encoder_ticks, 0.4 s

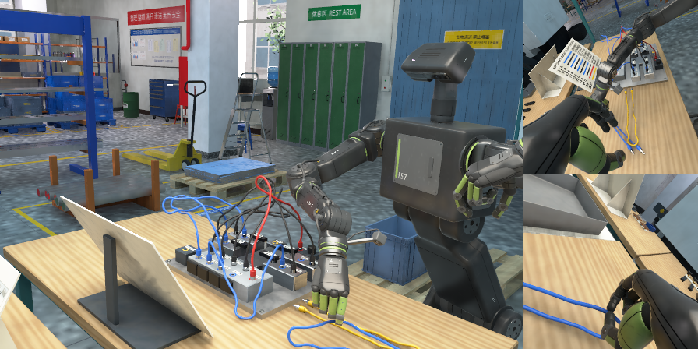R joints 71 -2 -88 72 52 -47 29, 499 201 81, 6 9 -99, 59 80 10, 0, tips 17 37 107, 20 51 108, 6 45 63, -10 43 56, -22 42 51. L joints 95 99 -65 116 131 -88 -19, 280 349 347, -18 -16 -97, -65 76 -1, 35, tips 15 -22 124, 24 -72 126, 6 -72 125, -10 -40 66, -22 -39 59. Torso joints 454. Base. Camera 1087 925 612, -47 -85 -23, -88 47 3
2850,2022,1051,2864,2636,1511,2376,0,17,37,107,20,51,108,6,45,63,-10,43,56,-22,42,51,3133,3180,1303,3369,3540,1047,1833,35,15,-22,124,24,-72,126,6,-72,125,-10,-40,66,-22,-39,59,454,0,0,2048

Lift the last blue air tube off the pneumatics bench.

2855,2023,1055,2871,2638,1504,2378,1,18,45,103,20,44,104,6,45,63,-10,44,56,-21,41,51,3133,3180,1303,3369,3540,1047,1833,35,15,-21,124,24,-72,125,6,-72,125,-10,-40,66,-22,-39,59,454,0,0,2048
